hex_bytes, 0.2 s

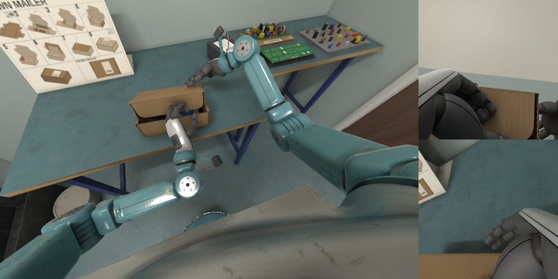R -73 348 447, -81 37 -46, -20 56 81, 68, tips 17 6 125, 21 89 126, 4 89 125. L -66 341 302, 23 21 95, 68 67 -31, 29, tips 17 -25 125, 21 -70 125, 4 -68 124. Base. Camera 1219, 0 86 50, 100 0 0

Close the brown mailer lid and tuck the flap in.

7E17F28187B077674745A8008008008008008008008008007D584C7E2800800800A9F800800800800800800800800800800800800
